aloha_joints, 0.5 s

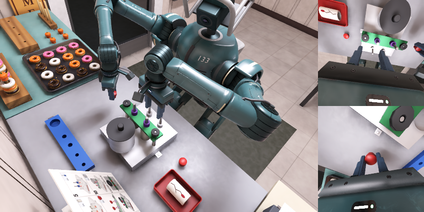R joints 125 33 -119 106 -64 75 106, 430 -134 107, 0 0 -100, 70 72 0, 30. L joints 117 32 -87 97 -64 104 -110, 412 111 231, 0 0 -100, 2 -100 0, 48. Torso joints 259. Base. Camera 716 426 771, -46 -45 -76, -76 64 8
[2.050, 0.553, -1.523, 1.699, -1.118, 1.808, -1.913, 0.44, 2.188, 0.575, -2.081, 1.850, -1.111, 1.317, 1.853, 0.28, 0.259, 0.000, 0.000, 0.000]

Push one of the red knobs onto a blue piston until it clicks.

[1.977, 0.880, -1.577, 1.982, -1.206, 1.751, -1.989, 0.44, 2.278, 0.373, -1.954, 1.663, -0.930, 1.452, 1.891, 0.00, 0.259, 0.000, 0.000, 0.000]
